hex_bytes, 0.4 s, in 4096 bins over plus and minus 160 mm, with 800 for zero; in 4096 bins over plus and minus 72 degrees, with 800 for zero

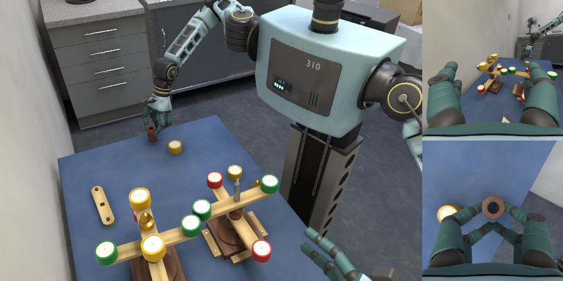R -208 756 957, -22 93 -28, -78 0 63, 27, tips 19 -21 130, 19 23 131, -19 5 126, -19 -5 125. L 117 476 261, -78 7 62, 62 13 77, 112, tips 19 66 131, 19 -66 131, -19 -66 131, -19 66 131. Base. Camera 808, -1 65 76, 100 1 0

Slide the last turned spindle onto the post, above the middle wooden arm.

B836696E98467FE755E3D8057CA81C80084E83A8008448318007BC831800800800800800800000800800800800800800800800800800800800800800800
